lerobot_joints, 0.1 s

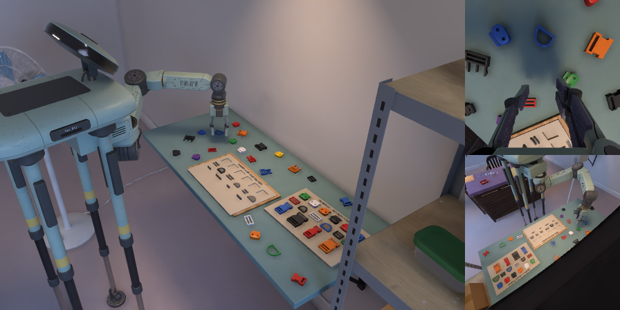R joints -53 108 87 102 72 89 -99, 721 6 68, 0 0 -100, 78 -63 0, 49. Torso joints 557. Base. Camera -369 -1257 1042, 57 61 -55, 73 -68 0
{"j1.pos": -53.4, "j2.pos": 108.2, "j3.pos": 87.2, "j4.pos": 101.6, "j5.pos": 71.5, "j6.pos": 89.1, "j7.pos": -99.4, "grip.pos": 41, "t1.pos": 556.6, "forward.pos": 0.0, "left.pos": 0.0, "turn_left.pos": 0.0}

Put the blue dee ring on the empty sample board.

{"j1.pos": -53.8, "j2.pos": 108.4, "j3.pos": 89.1, "j4.pos": 97.8, "j5.pos": 71.8, "j6.pos": 88.1, "j7.pos": -113.3, "grip.pos": 41, "t1.pos": 555.6, "forward.pos": -0.1, "left.pos": -0.1, "turn_left.pos": 0.0}
